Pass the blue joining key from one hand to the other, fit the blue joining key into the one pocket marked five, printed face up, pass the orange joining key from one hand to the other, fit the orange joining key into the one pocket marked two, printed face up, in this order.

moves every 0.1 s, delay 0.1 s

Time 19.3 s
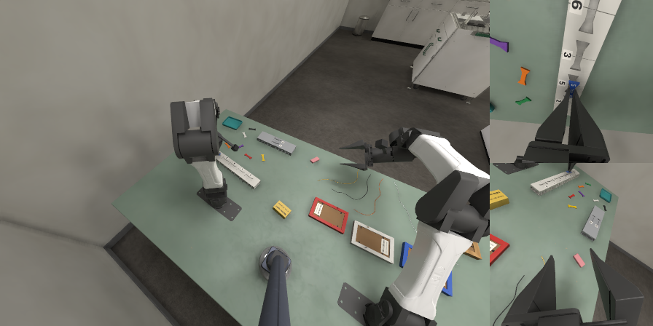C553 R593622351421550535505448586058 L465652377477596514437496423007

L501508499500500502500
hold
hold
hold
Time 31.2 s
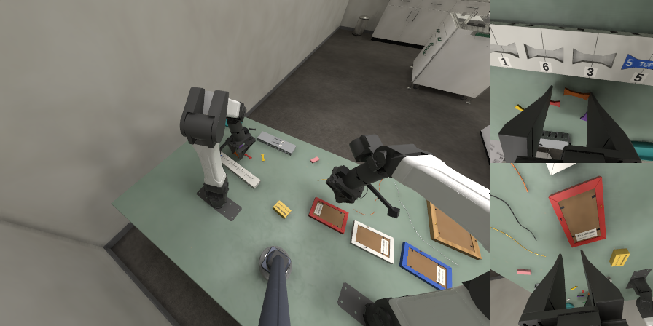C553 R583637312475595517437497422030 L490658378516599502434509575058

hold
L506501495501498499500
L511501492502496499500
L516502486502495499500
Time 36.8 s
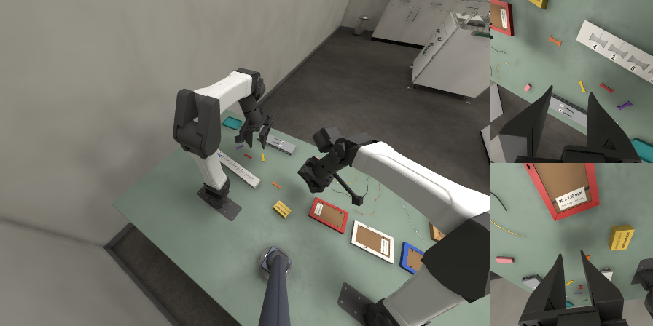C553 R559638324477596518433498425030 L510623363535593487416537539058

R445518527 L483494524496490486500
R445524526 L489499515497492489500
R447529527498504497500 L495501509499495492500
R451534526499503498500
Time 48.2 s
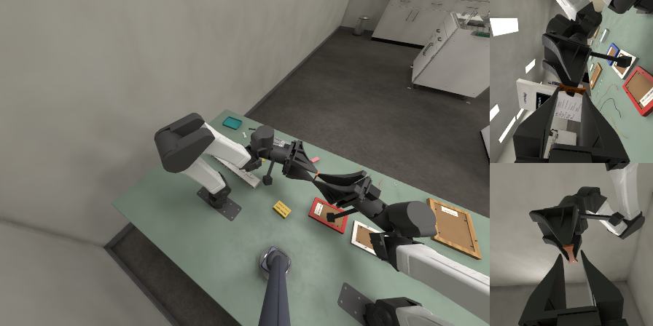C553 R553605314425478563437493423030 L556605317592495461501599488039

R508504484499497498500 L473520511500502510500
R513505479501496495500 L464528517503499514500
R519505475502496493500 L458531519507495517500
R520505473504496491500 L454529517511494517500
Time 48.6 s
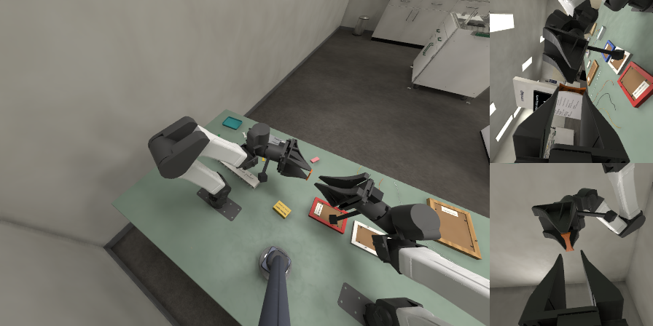C553 R556604311424479562438496422030 L550608323593501464496599491039

R520508473504496490500 L450528514514493517500
R520509474504497490500 L448525512516493517500
R519509477504498490500 L447519513518494516500
R518508481504500492500 L446513513520494515500
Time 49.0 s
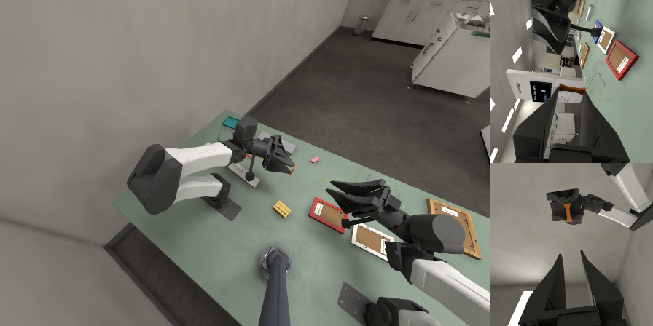C553 R563604306423481561437505422030 L538612329596516477485599505039

R514507486503500493500 L446511513521495515500
R510507490502500495500 L445512514521496516500
R506507493 L446513514521498518500
L447514517520499519500
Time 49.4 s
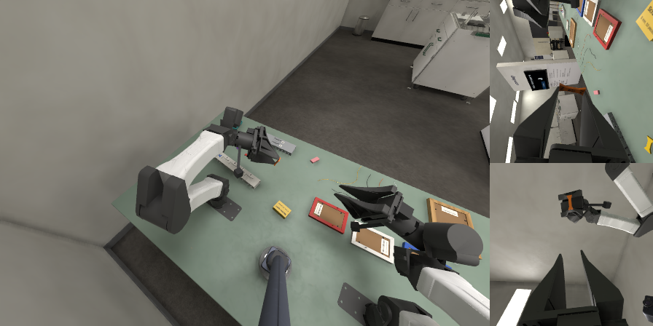C553 R567604303423482561437511423030 L526614339595531493471593522039

L446514520521500520500
L445516526521500523500
L443519532521500525500
L442520536522500527500
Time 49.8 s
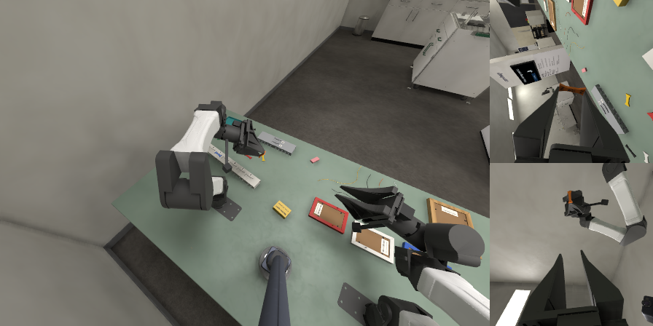C553 R567605303422483561437511423030 L513616348589546505455583533039

L439522540521500528500
L437523544520500529500
L435524547518500530500
L433524549517500532500
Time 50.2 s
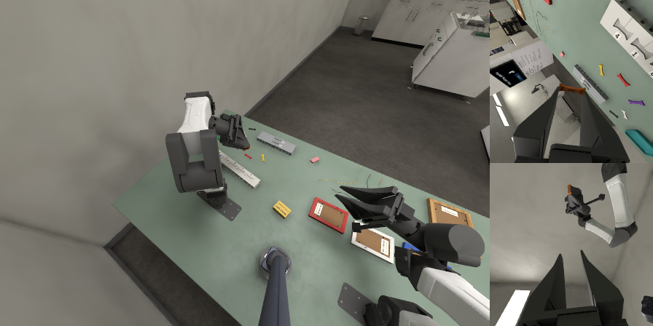C553 R567605303422483561437511423030 L496622360575564517436563543039

L432524549516501532500
L431524549516502533500
L431524549515503534500
L432524549513504534500
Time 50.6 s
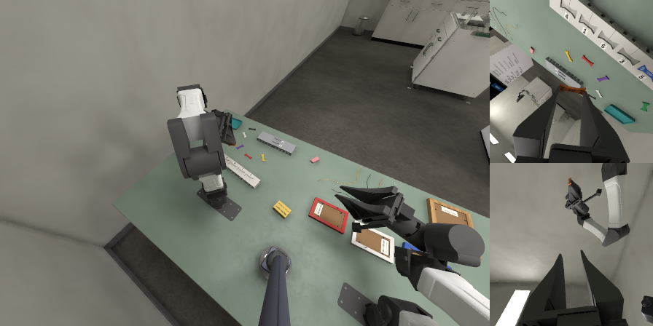C553 R567605303422483561437511423030 L483627369560577523424545548039

L434525548511505534500
R501504497 L437526547509506534500
L440528544507508534500
L444530540505509533500
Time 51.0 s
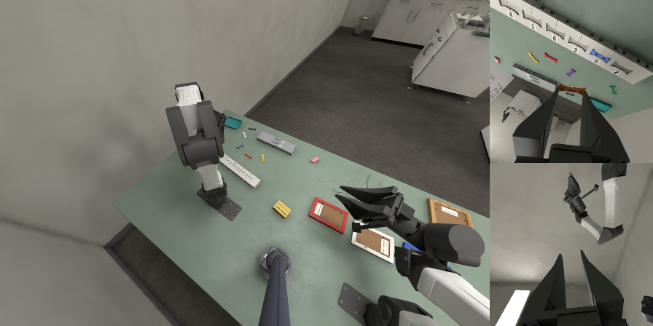C553 R567605303422483561437511423030 L469634378541588525418522553039

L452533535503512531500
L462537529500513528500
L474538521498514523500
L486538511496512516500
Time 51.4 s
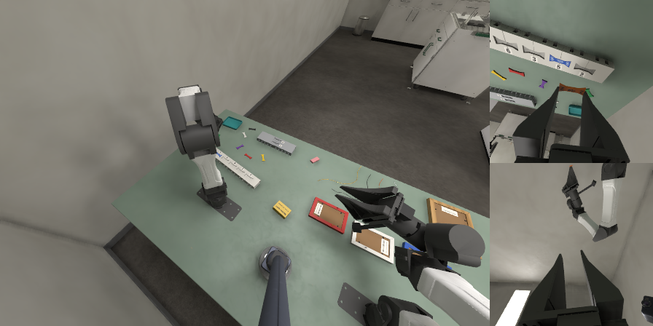C553 R567605303422483561437511423030 L459642385522595522421504561039

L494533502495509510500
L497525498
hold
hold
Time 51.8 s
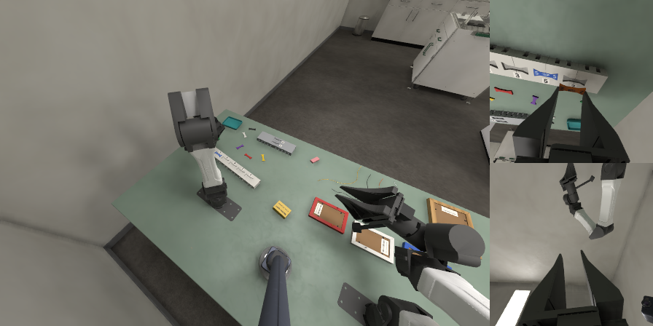C553 R567605303422483561437511423030 L458649386516597517424501565039

hold
hold
hold
L500504502502501499500
L500503504506501498500
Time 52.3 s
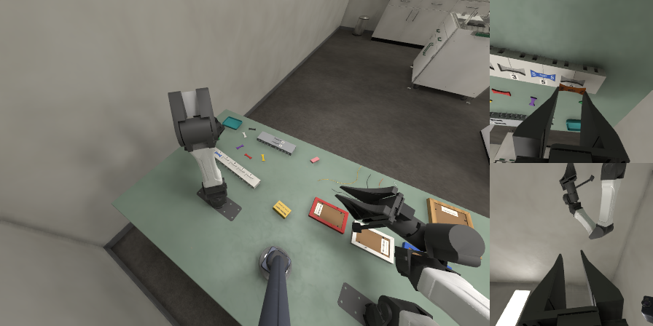C553 R567605303422483561437511423030 L458649386516597518424500565039

L500505505507500497500
L500507504508500496500
L500506502
L499505501506500497500
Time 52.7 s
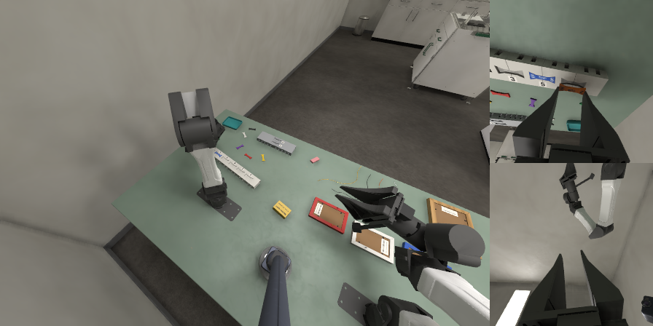C553 R567605303422483561437511423030 L458651386518596521424500565039

L499503500
hold
hold
hold
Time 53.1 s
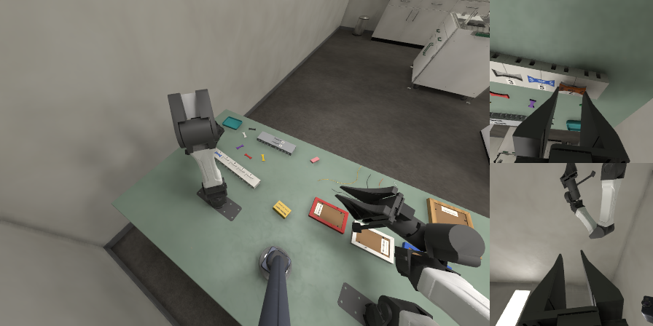C553 R567605303422483561437511423030 L457652386519596523424500565039

hold
L500498503
L499498504504500499500
L499498505
L499500504503500499500
L500505502500500499500
L501511499497500498500
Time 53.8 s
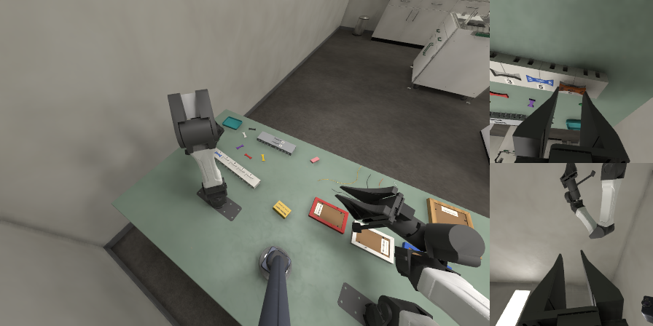C553 R567605303422483561437511423030 L457652387519595524424499565039

L501514497496500498500
L501515496495500498500
hold
L501510497
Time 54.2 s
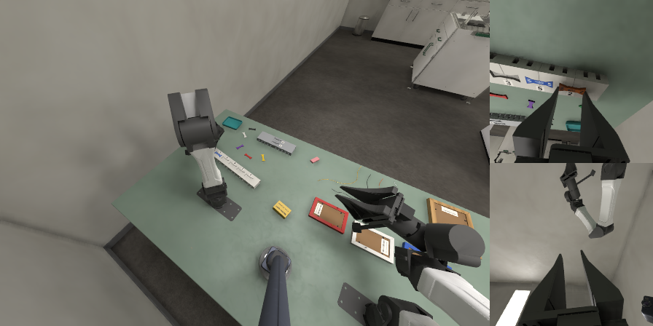C553 R567605303422483561437511423030 L457654386520596522424501565039

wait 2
L500503500499500500500
L499497501501500500510
L498496502502500500507
L498496502
hold
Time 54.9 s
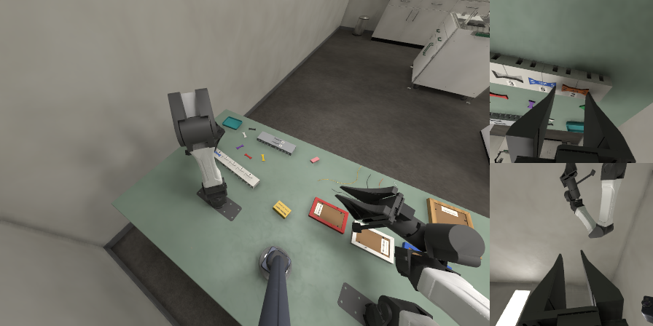C553 R567605303422483561437511423030 L458654386520596522424501565046

L498496502
L498491502
L498487502
L498486503
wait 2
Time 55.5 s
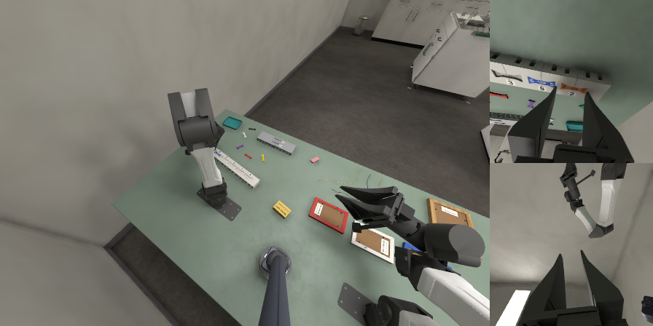C553 R567605303422483561437511423030 L458653386520596522424501565046

hold
L498491502503500500482
hold
hold
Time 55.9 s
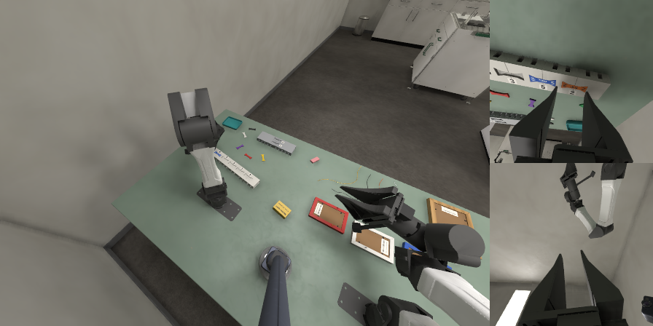C553 R567605303422483561437511423030 L458652386520596521424501565028

hold
L498494503
L498504504502501501500
L497514504501502502500
L499519500499502502500
L500523495496502501500
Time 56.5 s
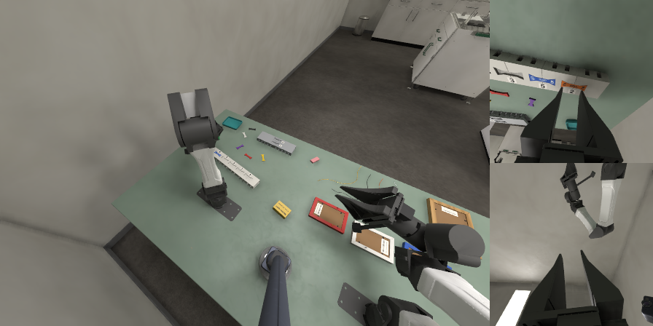C553 R567605303422483561437511423030 L457652387520595523424500565028

L501522491
L501517492495501501500
hold
hold
R500503498500500500540 L501497490
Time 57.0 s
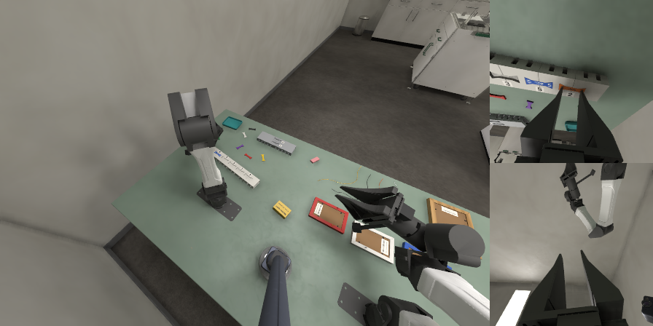C553 R567605303422483561437511423030 L457654387519595523424500565028

R500502498500500500540 L501480489495500500500
R500502498500500500530 L502463489497499499500
L502446491499498499540
L500432500506497500540
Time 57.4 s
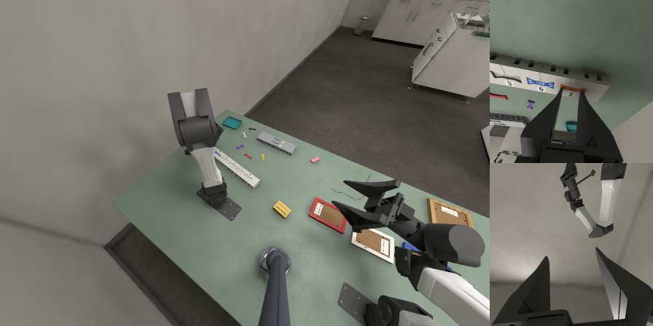C553 R567605303422483561437511423075 L458652385520596519424503565028

L499425507513497501540
L498430511517496502525
L497439512520496502500
L497452513521496502500
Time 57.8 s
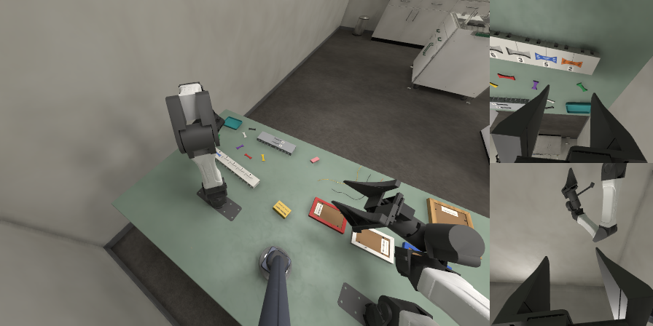C553 R567605303422483561437511423075 L457634389517594531423493564075

L497464512521497502500
L499476509519497502500
L499485506
L500495502511498500500
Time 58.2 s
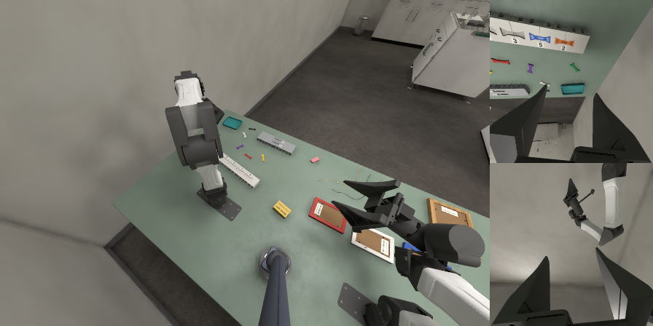C553 R567605303422483561437511423075 L456624391514588546423480560075

hold
hold
hold
hold
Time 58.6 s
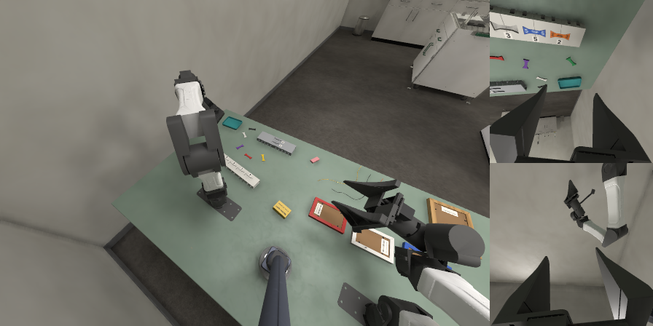C553 R567605303422483561437511423075 L457624390513585550423477559075

hold
hold
L500499500
hold
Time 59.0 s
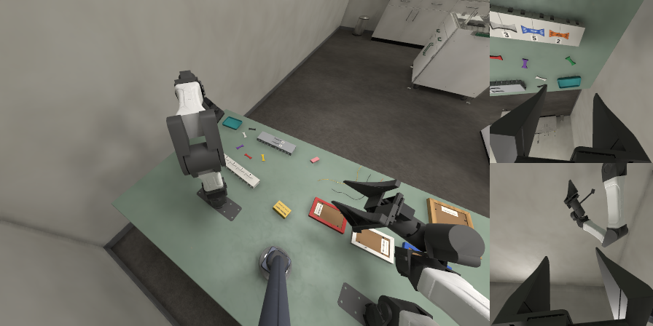C553 R567605303422483561437511423075 L456624391513585551423477559075

hold
hold
hold
hold
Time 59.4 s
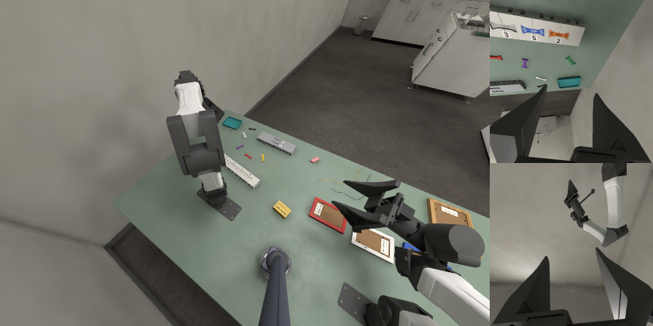C553 R567605303422483561437511423075 L456624391513585551423476559075

done
